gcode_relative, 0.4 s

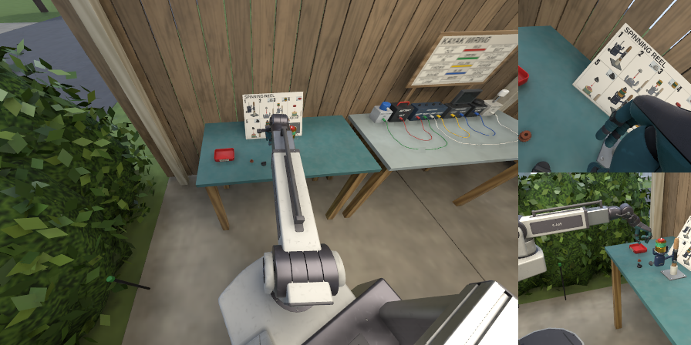R 666 -287 184, 1 0 -100, 93 -36 1, 28, tips 15 25 121, 23 69 123, 6 69 122, -9 31 78, -18 32 70. Base. Camera 21 133 826, 56 -31 -77, -48 -88 0

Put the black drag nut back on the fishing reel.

G91 G1 X2.3 Y24.5 Z-81.0 A-0.3 B0.1 C3.2 S34.1
M100 (index) -0.3 1.1 -0.2
M100 (middle) 0.0 1.4 -0.5
